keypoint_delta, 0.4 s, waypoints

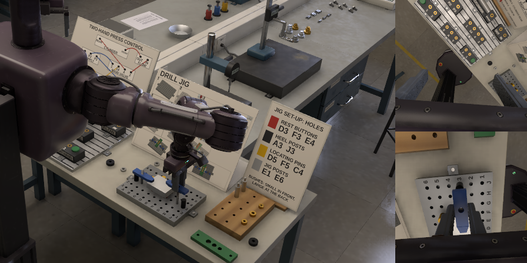R 38 1174 1405, 0 100 0, -60 0 -80, 22. L -411 821 1695, 0 100 0, 99 0 14, 110. Base. Camera 1274, 5 57 82, 100 -8 0

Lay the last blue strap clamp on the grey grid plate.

R500512500493500491506500509 L500500500500500500500500500 B500500500
